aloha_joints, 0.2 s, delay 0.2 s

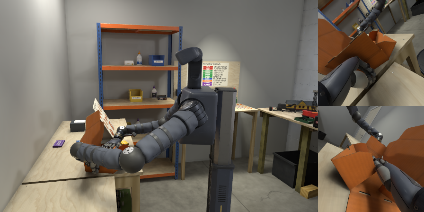R joints 30 38 -39 82 112 -58 -74, 517 -112 3, 4 51 -86, 21 83 51, 29, tips 56 104 74, 27 144 97, 4 153 101, -17 145 98, -40 122 85. L joints 60 42 -70 78 114 -63 -71, 543 135 37, -1 -20 -98, 2 98 -20, 0, tips 16 -44 123, 24 -53 125, 6 -50 125, -10 -41 60, -21 -40 54. Torso joints 718. Base. Camera 145 1227 607, 7 -98 -20, -100 -7 1
[1.042, 0.729, -1.221, 1.369, 1.985, -1.091, -1.235, 0.00, 0.016, -0.044, 0.123, 0.024, -0.053, 0.125, 0.006, -0.050, 0.125, -0.010, -0.041, 0.060, -0.021, -0.040, 0.054, 0.516, 0.661, -0.683, 1.439, 1.952, -1.004, -1.290, 0.31, 0.056, 0.104, 0.074, 0.027, 0.144, 0.097, 0.004, 0.153, 0.101, -0.017, 0.145, 0.098, -0.040, 0.122, 0.085, 0.718, 0.000, 0.000, 0.000]

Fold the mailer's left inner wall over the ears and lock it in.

[1.044, 0.717, -1.248, 1.343, 2.000, -1.076, -1.260, 0.00, 0.016, -0.046, 0.122, 0.023, -0.051, 0.125, 0.006, -0.049, 0.125, -0.010, -0.041, 0.060, -0.021, -0.040, 0.054, 0.515, 0.647, -0.685, 1.400, 1.968, -1.024, -1.298, 0.32, 0.056, 0.103, 0.075, 0.026, 0.143, 0.097, 0.004, 0.154, 0.101, -0.017, 0.145, 0.097, -0.040, 0.121, 0.086, 0.717, 0.000, 0.000, 0.000]
